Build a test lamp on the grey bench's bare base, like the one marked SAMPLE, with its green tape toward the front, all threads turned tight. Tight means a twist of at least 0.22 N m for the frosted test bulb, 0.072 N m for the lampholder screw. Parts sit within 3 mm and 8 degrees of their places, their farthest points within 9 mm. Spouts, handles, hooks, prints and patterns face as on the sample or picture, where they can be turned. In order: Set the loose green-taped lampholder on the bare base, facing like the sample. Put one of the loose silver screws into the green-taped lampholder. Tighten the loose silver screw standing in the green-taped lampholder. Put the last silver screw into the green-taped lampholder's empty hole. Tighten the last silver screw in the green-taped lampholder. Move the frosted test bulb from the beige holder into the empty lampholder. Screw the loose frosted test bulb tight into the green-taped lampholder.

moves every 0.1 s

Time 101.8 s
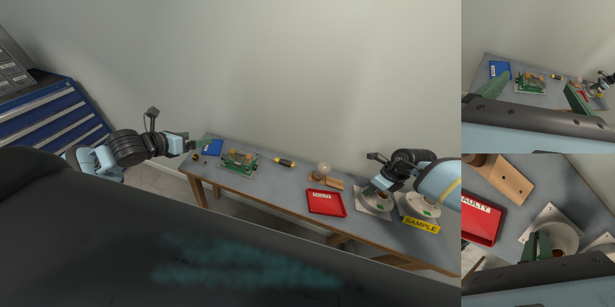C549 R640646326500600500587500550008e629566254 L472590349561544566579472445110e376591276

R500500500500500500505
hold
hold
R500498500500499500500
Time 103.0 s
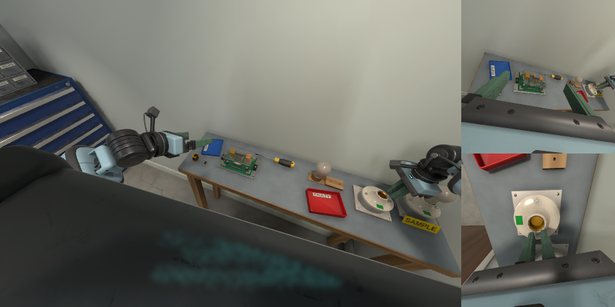C549 R656637319500600500510500599013e633561249 L472590349561544566579472445110e376591276

R521518492500461500500
R509523497500471500500
R502519499500484500500
R501512500500494500500
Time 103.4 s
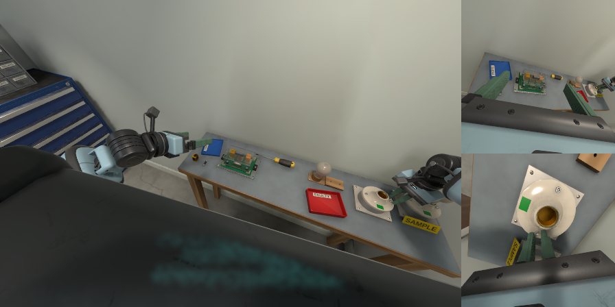C549 R660645317500600500475500597013e631565250 L472590349561544566579472445110e376591275

R500505500
hold
hold
hold
R500500500500500500487
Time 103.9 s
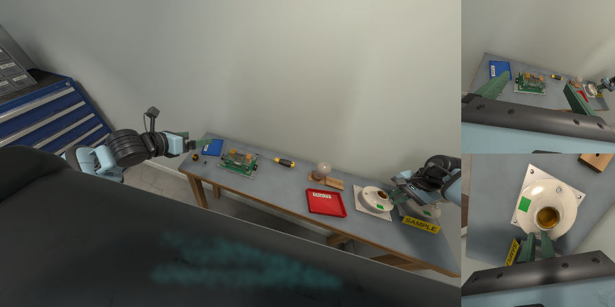C549 R660646317500600500475500597013e631566251 L472590349561544566579472445110e376591276

hold
hold
R500500501
R500500501500502500500
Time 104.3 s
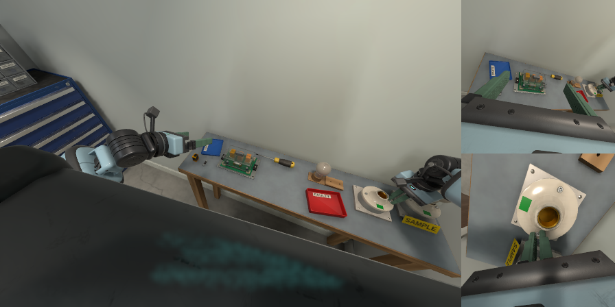C549 R660646317500600500475500597008e631566251 L472590349561544566579472445110e376591276

R500500500500522499500
R500500499500545499500
R500500499500557500500
R500500499500559500500e502497498
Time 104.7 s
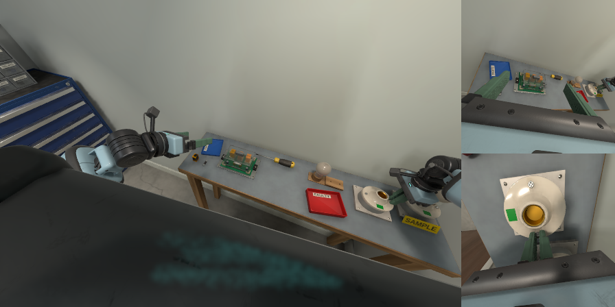C549 R660646317499600500537501593008e631566250 L472590349561544566579472445110e376591276

R499500499500559499500
R499500499500557499500
R500500499500538500500
R500500499500516500500
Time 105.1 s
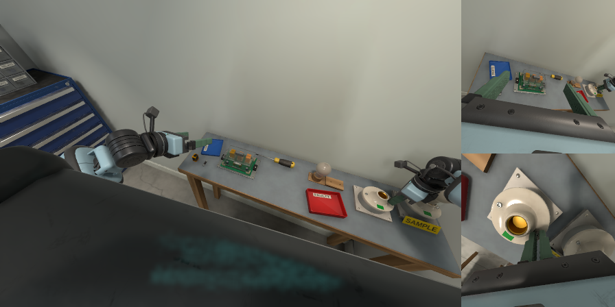C549 R660646316499600500586500551008e632565249 L472590348561544566579472445110e376591275

hold
hold
R500500500500500500510
R500500500500500500505
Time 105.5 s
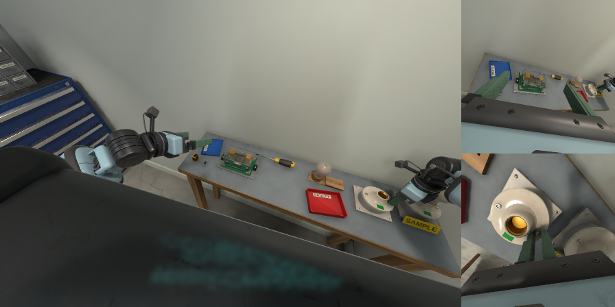C549 R660646316500600500587500550017e632565249 L472590348561544566579472445110e376591275

hold
R500494500
R500487500
R501482500
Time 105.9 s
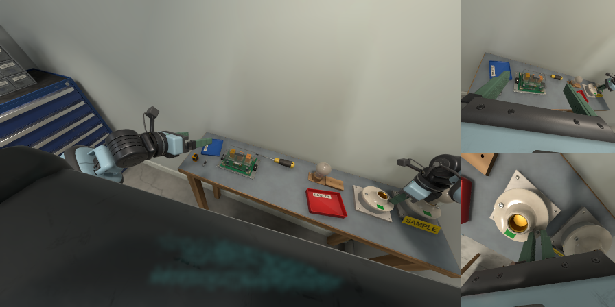C549 R660642316500600500587500550012e633564248 L472590348561544566579472445110e376591275

R500483500
R500489500
hold
hold
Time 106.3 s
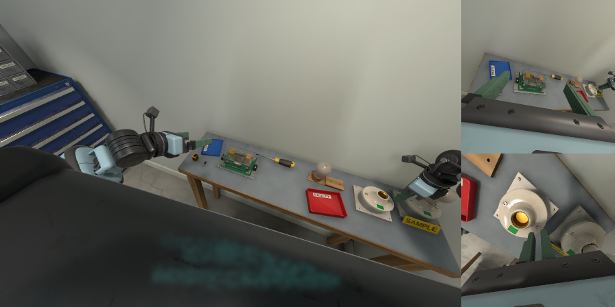C549 R660638316500600500587500550012e634562246 L472590348561544566579472445110e376591275

R496497502500495500540
R492494505500488500540
R483491511500479500540
R473490517500470500540
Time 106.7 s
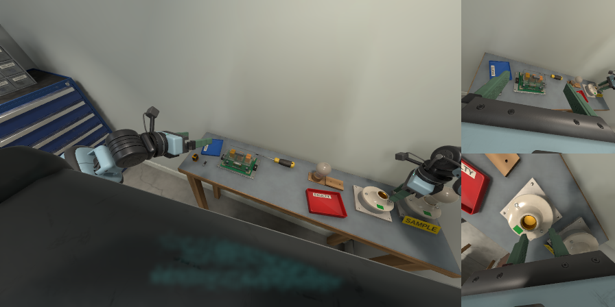C549 R654635319500600500573500568050e634561247 L472590348561544566579472445110e376591275

R462489524500461500538
R456489527500456500500
R452490529500454501500
R452490530500454501500
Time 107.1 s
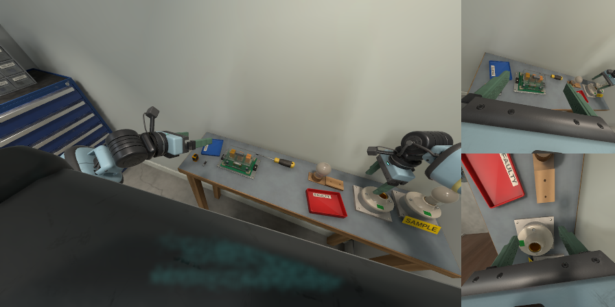C549 R635631331500600500517500599080e630560254 L472590348561544566579472445110e376591275

R452491530500453500500
R452492530500453500500e479495530
R452494530500454500500
R454497529500456500500
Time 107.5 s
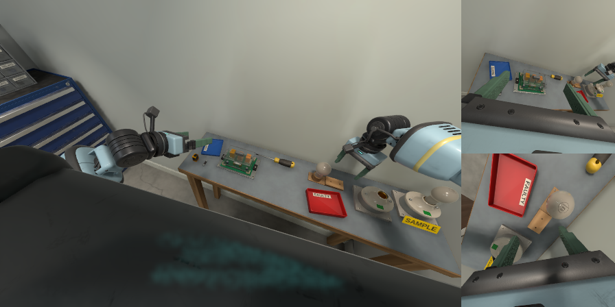C549 R615628344500600500450500587080e622558267 L472590349561544566579472445110e376591276

R460506524500462501500
R470512519500470501500
R481521512500480500500
R489527507500489500500
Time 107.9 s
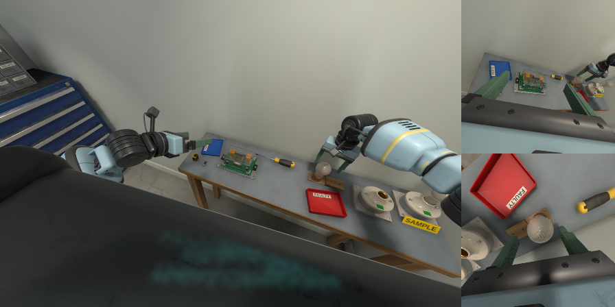C549 R603634351500600500421500561080e611561276 L472590349561544566579472445110e376591275

R496527502500495500500
R499522501
R500515500
R500509500
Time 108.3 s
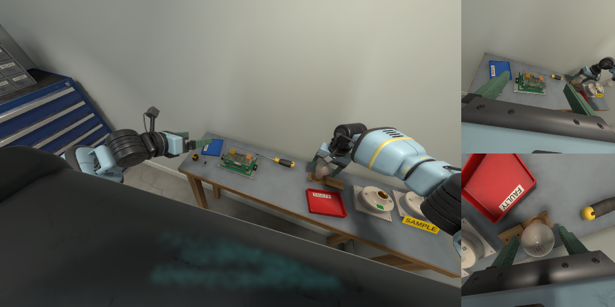C549 R602643351500600500419500559080e607566278 L472590348561544566579472445110e376591275

hold
R500501500
hold
hold
R500500500500500500476
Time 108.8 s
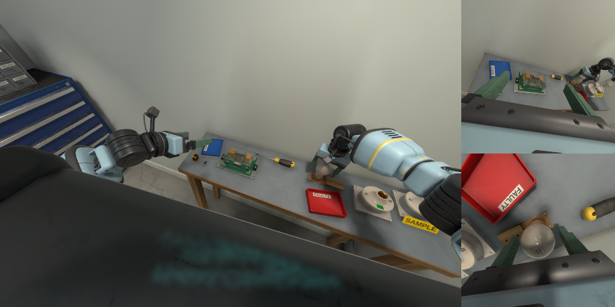C549 R602643351500600500419500559078e607567278 L472590349561544566579472445110e376591275

hold
hold
hold
R500498500
R500495500
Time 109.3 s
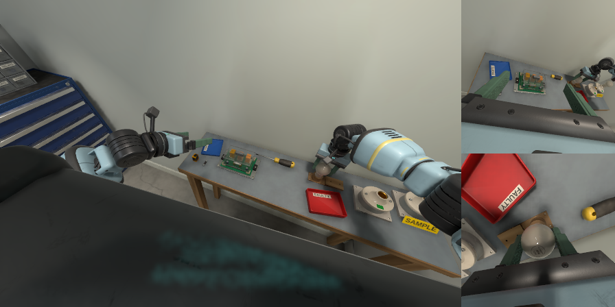C549 R602643351500600500419500559058e607567278 L472590348561544566579472445110e376591275

R501489500
R501483500
R505478497500499500500
R512476492500498500500
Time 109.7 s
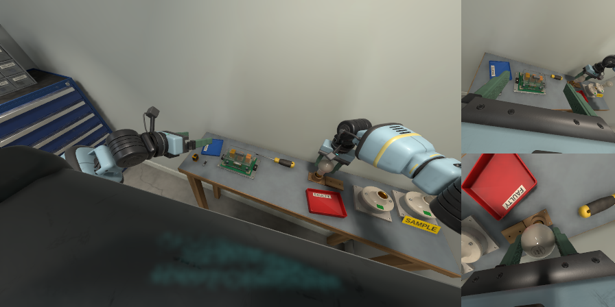C549 R603636351500600500419500558058e610563276 L472590348561544566579472445110e376591275

R522477485500496500500
R534480478500493500500
R543484472500491500500
R549486468500490501500
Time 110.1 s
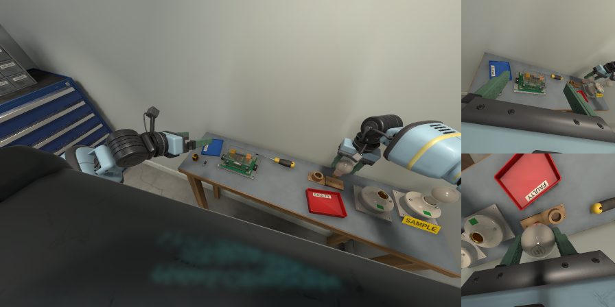C549 R617628342501600500414500551058e622558267 L472590349561544566579472445110e376591275

R552486466500490501500
R552487466500490500500
R549489468499490500500
R543492471499491500500
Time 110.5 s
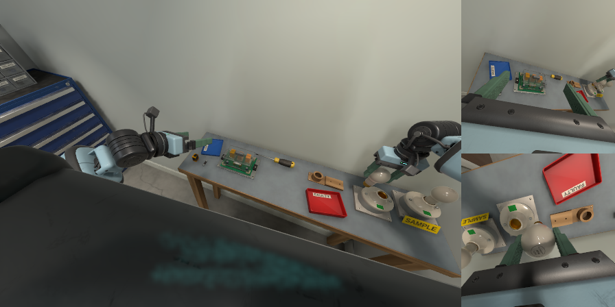C549 R639622328500600500407500537058e632555252 L472590349561544566579472445110e376591276

R534495477500493500500
R523497485500495500500
R513499492
hold
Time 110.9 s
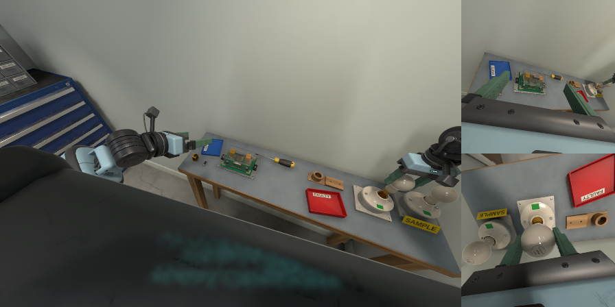C549 R649621321500600500404500529058e636554246 L472590349561544566579472445110e376591276

R501500500
hold
hold
R500503501500500500496
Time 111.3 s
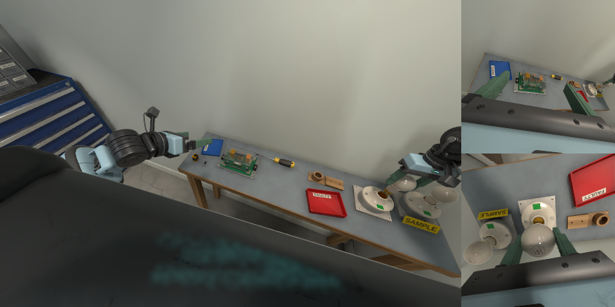C549 R650621321500600500405500530058e636554246 L472590349561544566579472445110e376591275

R500507501
R500511501
R500513501
R500512501
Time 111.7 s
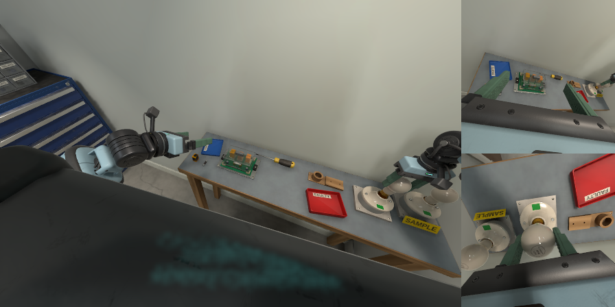C549 R650626321500600500404500530058e635556247 L472590349561544566579472445110e376591275

R500511500
R500509500
R500506500
R500503500
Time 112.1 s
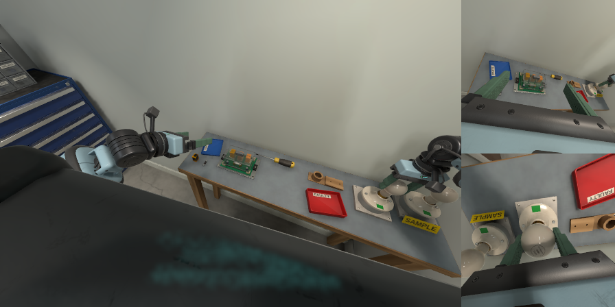C549 R650629321500600500404500530058e635557248 L472590349561544566579472445110e376591276

hold
hold
R501501501500519499500
R500501501500538499500
R500501501500550499500e501497500
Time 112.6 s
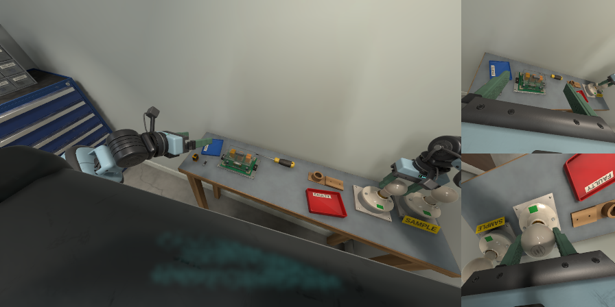C549 R650629321500600500416500554058e635557248 L472590349561544566579472445110e376591276

R500501501500556499500
R500501501500559499500
R500501501500560499500
R500501501499559499500
